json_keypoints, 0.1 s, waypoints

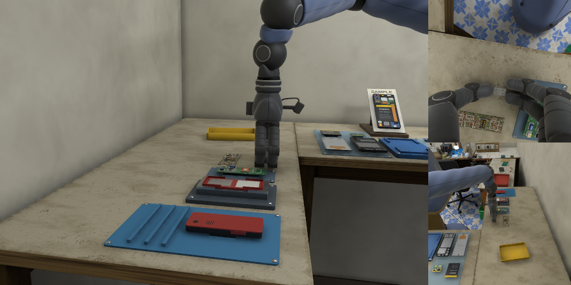R 637 -291 3, 0 0 -100, -13 99 0, 21, tips 0 -23 158, 15 21 160, -15 21 160. Camera 573 552 251, 22 -95 -23, -97 -22 1
{"arm": {"points": [636.5, -290.7, 123.0, 639.7, -311.3, 3.1, 634.4, -270.6, 2.9], "thumb": [0.0, -22.7, 158.5], "index": [15.2, 20.8, 160.3], "middle": [-15.2, 20.9, 160.0]}}

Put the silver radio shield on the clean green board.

{"arm": {"points": [637.1, -290.2, 123.4, 638.8, -305.2, 3.4, 635.3, -275.7, 3.3], "thumb": [0.0, -16.7, 158.5], "index": [15.2, 15.8, 160.3], "middle": [-15.2, 15.9, 160.0]}}
